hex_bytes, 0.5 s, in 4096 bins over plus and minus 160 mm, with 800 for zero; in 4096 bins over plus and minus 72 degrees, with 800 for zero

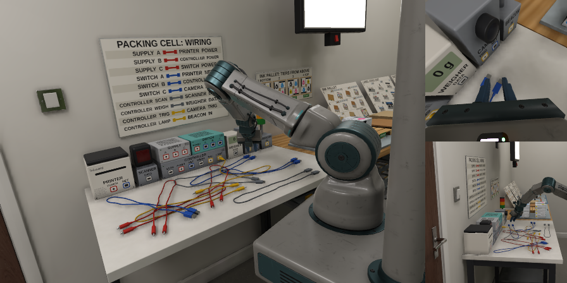R 157 364 1193, 16 80 58, 96 1 -28, 26. Base. Camera 415, -3 25 97, 99 10 0

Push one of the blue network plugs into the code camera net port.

7CC7EE8097677FC8C7C48800800800
